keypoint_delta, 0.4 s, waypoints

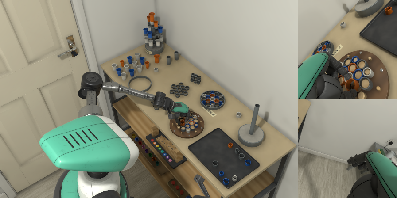R 187 1133 508, 0 100 0, 97 0 23, 96, tips 15 -12 123, 21 106 124, 4 106 125, -13 107 122, -28 104 102. L 70 1345 1142, 4 100 0, -94 4 -33, 12, tips 15 -27 124, 15 -64 126, 7 -45 65, -10 -41 58, -21 -41 52. Base. Camera 1395, -6 71 70, 100 8 0

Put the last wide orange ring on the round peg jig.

R500500500 L500507500513500504489501496t500493499i501507498m500500500r500500500l501500500 B501500500
